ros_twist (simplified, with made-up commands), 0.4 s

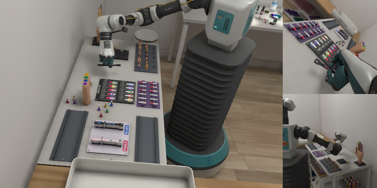R 471 -409 60, 0 0 -100, 67 75 0, 0, tips 17 36 106, 19 56 108, 7 43 67, -10 41 60, -21 40 54. Base. Camera 1394 360 854, -67 -40 -63, -58 81 11

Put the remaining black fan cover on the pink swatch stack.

twist: {linear: {x: -0.007, y: -0.004, z: 0.002}, angular: {x: 0.00, y: -0.01, z: 0.00}}
gripper: {position: 0.000}
thumb: {thumb_x: 0.000, thumb_y: 0.000, thumb_z: 0.000}
index: {index_x: 0.001, index_y: 0.000, index_z: -0.002}
middle: {middle_x: 0.000, middle_y: 0.002, middle_z: -0.002}
ring: {ring_x: -0.002, ring_y: 0.002, ring_z: -0.002}
little: {little_x: 0.000, little_y: 0.000, little_z: 0.000}
cmd_vel: {linear: {x: 0.015, y: 0.013}, angular: {z: 0.033}}
